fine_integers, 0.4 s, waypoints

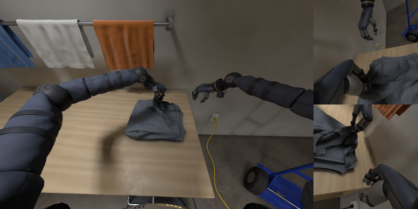R 626 -270 928, 9 -1 -100, 59 81 5, 27, tips 15 26 125, 21 68 125, 4 68 125, -13 68 122, -28 70 109. L 602 -17 952, 0 0 -100, -56 83 0, 0, tips 15 -39 125, 20 -54 126, 5 -52 127, -13 -47 122, -27 -49 109. Base. Head 0 46. Camera 131 0 1394, 70 0 -72, 0 -100 0
62598,-27030,92762,9469,29042,305,2671,1528,2601,12487,2094,6771,12489,416,6774,12529,-1278,6810,12198,-2755,6990,10934,60178,-1738,95248,-9174,30024,42,0,1495,-3897,12512,1971,-5358,12629,480,-5174,12710,-1277,-4704,12213,-2725,-4903,10943,0,0,0,6,8010

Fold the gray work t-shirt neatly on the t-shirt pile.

62602,-27047,92741,9468,29046,313,2693,1568,2546,12405,2095,6829,12492,419,6768,12532,-1282,6815,12195,-2709,6961,10888,60970,-3784,95057,-9417,29964,56,0,1908,-7435,10788,1941,-3423,11796,525,-3902,12055,-1261,-4643,12184,-2713,-4939,10942,0,0,0,6,8020
